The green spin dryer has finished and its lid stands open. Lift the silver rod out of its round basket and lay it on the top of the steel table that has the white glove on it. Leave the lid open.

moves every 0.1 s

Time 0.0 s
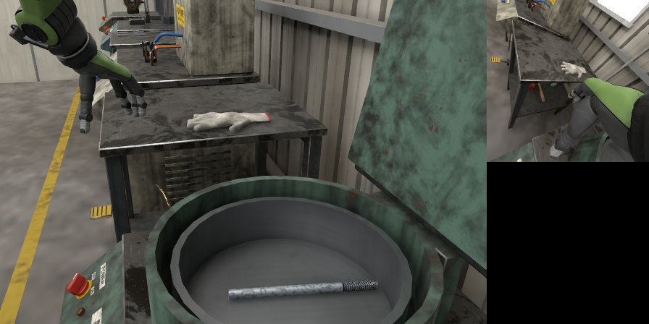C525 R440563437500600500550500587096t515488623i521606624m504606625r487607622e446463365

hold
Rm500498500
Ri498500500m500481499r500489501
Ri496500500m500456485r500458494
Ri495500500m502445462r502437467
Rm502459456r503449447
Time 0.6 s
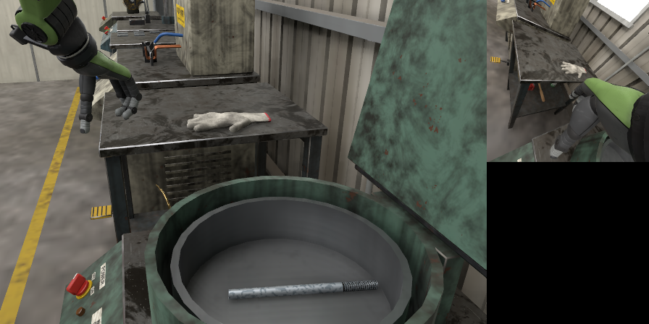C525 R440563437500600500550500587076t515488623i517605624m505553599r488551603e446463365

Ri498500500m502482469r502477457
Rr501496479
Rm500499494r500499493
Rt500501500i500499500m500500495r500500495
R502500499500502499500t500509501i500491501
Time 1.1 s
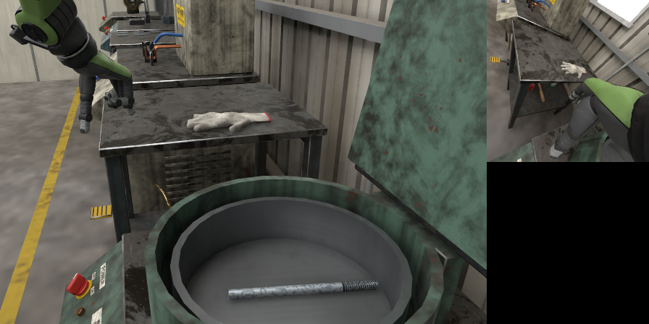C525 R440563437500600500550500587070t515489623i516604624m506544575r490539567e446463365

R506500497501505498500t500513501i500489501r500501498
R510500495502509497500t500514499i499485495
R515499493503513496500t500512493i500486489
R518499491503516495500t500513486i501486483
R520498490503517494500t501511485i501491488
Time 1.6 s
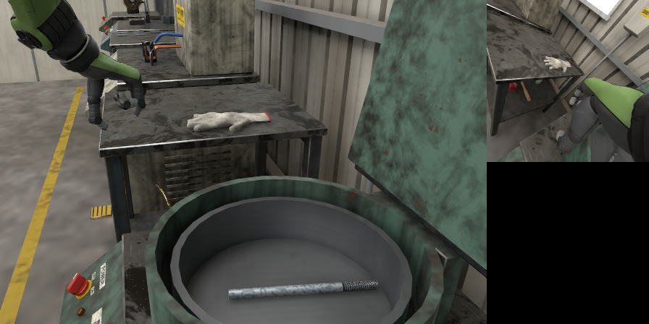C525 R448563433507600504567492574035t516511615i516579611m506544574r490540566e442469358

R520498489503518494500t500505491i500496493
R521498489503518494500i499501500
R522498490502518494500t500506498i501496499m500500499r500500499
R522497490502518494500t500503498i500499500m501500500r500500501
R522497491502518495500t500505499i501494498m500500499r500500499
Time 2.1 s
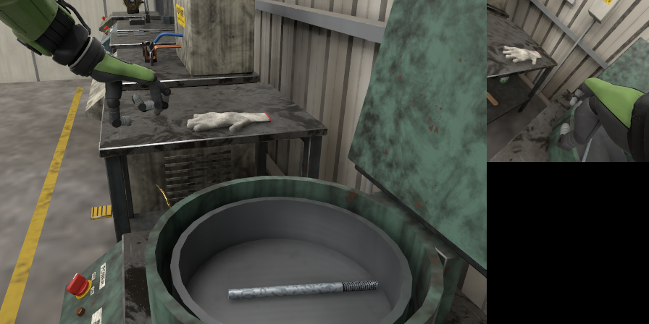C525 R460562427519598504586481547026t516518607i516575608m506544574r490540566e434483348

R522497491502518495500t500499499i499501500m500500501r500500501
R523496492501519495500i500502500
R524495492501519495500
R524495492501519496500i500501500
R525494492501519496500
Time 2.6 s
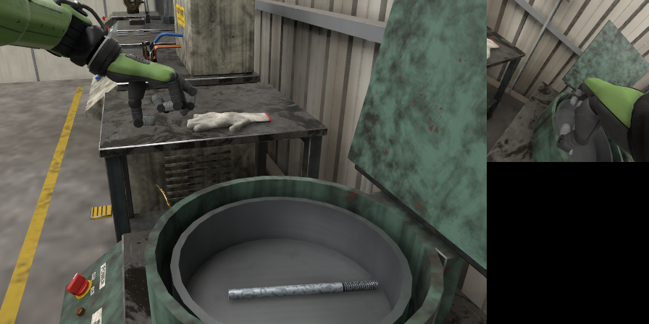C525 R472560423526596498596474514028t516517606i516577607m506544575r490540566e427499348

R525494491500519497500
R525493490500519497500
R525493490500519498500
R525492490500519498500
R525492489500519498500
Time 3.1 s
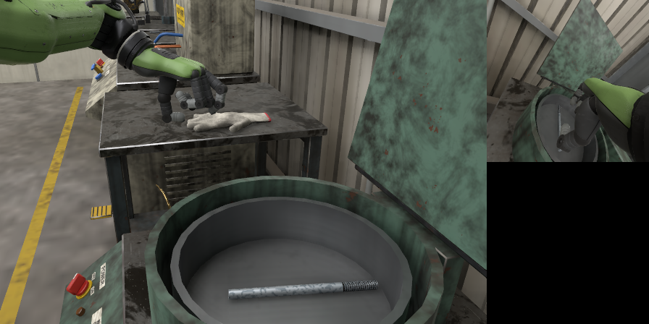C525 R486557417527596489593471480028t516517606i516577607m506544575r490540567e425510356

R526491488500519499500
R526491488500519499500
R526490487501519500500
R526490486501519500500
R526490485501519500500
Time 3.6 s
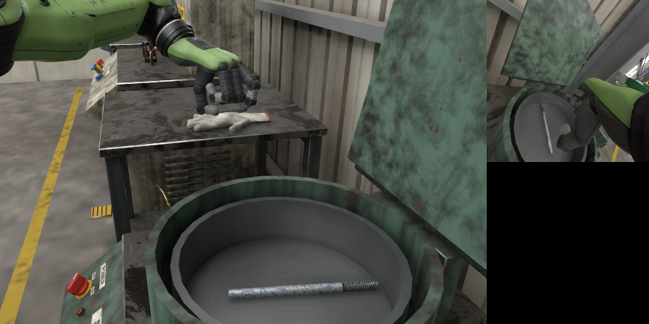C525 R500553411522596481580472448028t516517606i516577607m506544575r490540567e429514368

R525489484502519500500
R525488483502519501500
R525488482503518501500
R525487481504518501500
R524487479504518501500
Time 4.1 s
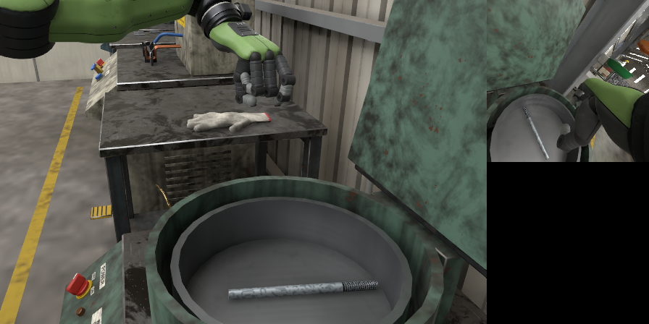C525 R513547402512597481558477422028t516517606i516577607m506544575r490540567e436510380

R523487477505518501500
R522486476506518500500
R521486476508517500500
R519486475508516500500
R516487476508514499500
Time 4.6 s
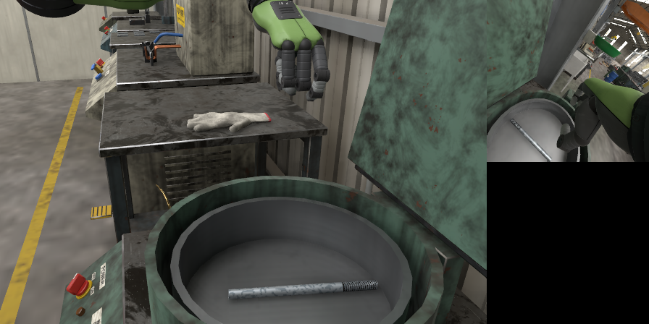C525 R524540389506599492530490405028t516517606i516577607m506544575r490540567e443499389

R512489479508512499500
R509490482507510499500
R506493486506507499500
R504495490504505499500
R502497494502503499500
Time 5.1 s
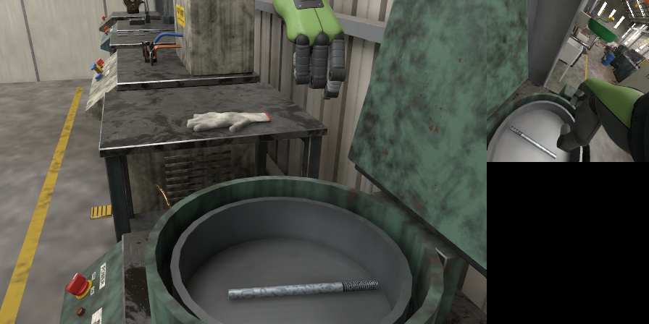C525 R528536382506600502516501401028t516517606i516577607m506544575r490540567e447489392

hold
hold
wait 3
R500502500
R500505500e500506500
R500510500e500511500
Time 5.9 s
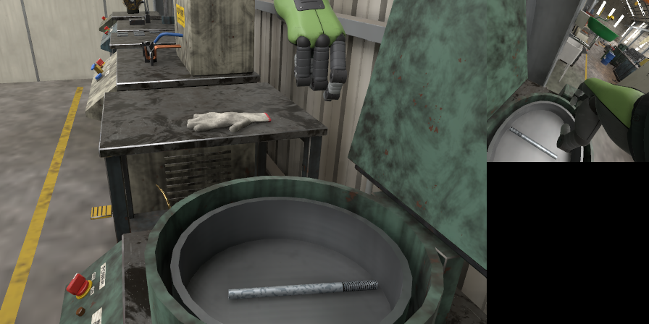C525 R528537381507600502516501401028t516517606i516577607m506544575r490540567e447490392

R500513500e500515500
R500517500e500517500
R500520501e500520500
R500524501e500522501
R500526500e500523501
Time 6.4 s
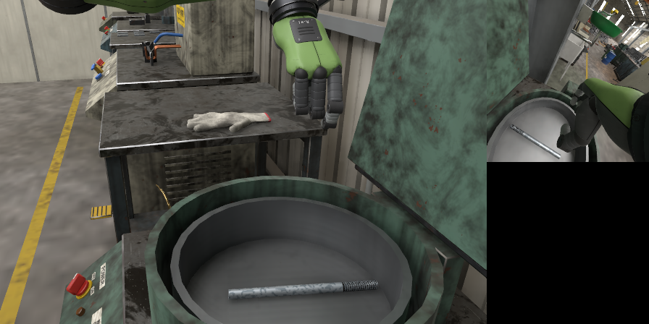C525 R528547381507600502516501401028t516517606i516577607m506544575r490540567e447500392

R500526500e500523501
R500522500e500522500
R500520500e500521500
R500519500e500521500
R500520500e500521500
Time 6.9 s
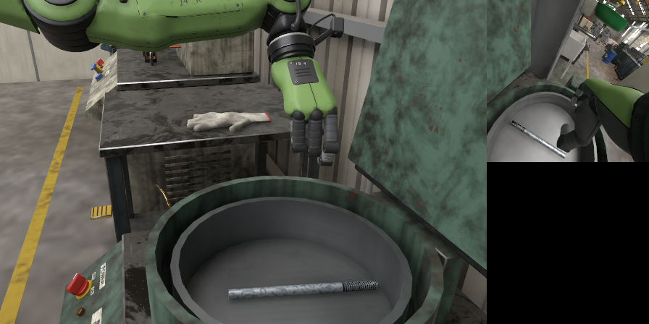C525 R528560381507600502516501401028t516517606i516577607m506544575r490540567e447511392

R500522500e500522500
R500522500e500522500
R500523500e500522500
R500521500e500521500
R499519501e500521500
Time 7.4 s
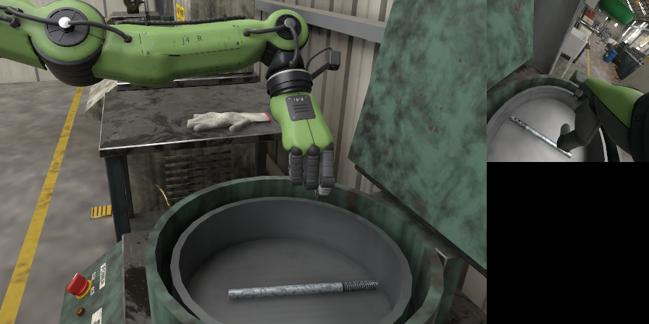C525 R528572381507600502516501401028t516517606i516577607m506544575r490540567e447523392

R499520501e500521500
R500521500e500521500
R500520500e500521500
R500521500e500521500
R500520500e500520500
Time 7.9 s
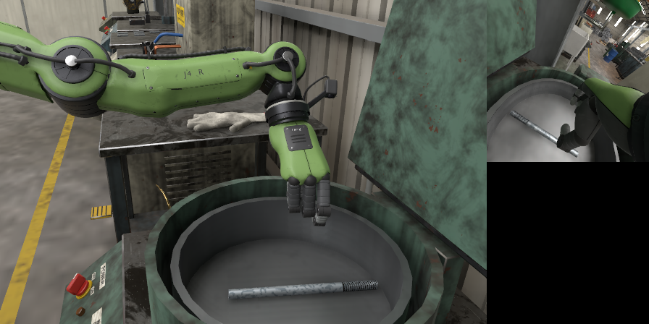C525 R528583381507600502516501401028t516517606i516577607m506544575r490540567e447535392

R500520500e500520500
R500520500e500521500
R500521500e500521500
R500521500e500521500
R500521500e500521500
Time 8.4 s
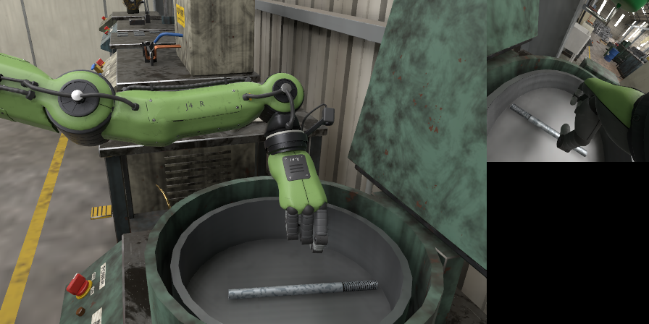C525 R528594381507600502516501401028t516517606i516577607m506544575r490540567e447546392

R500520500e500521500
R500520500e500521500
R500520500e500521500
R500521500e500521500
R500521501e500521500
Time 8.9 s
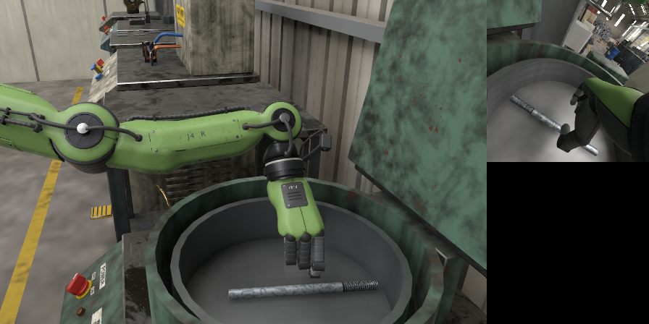C525 R528606381507600502516501401028t516517606i516577607m506544575r490540567e447557392

R500521501e500521500
R499520500e500521500
R499517500e500520499
R500513500e500518499
R500509500e500513499
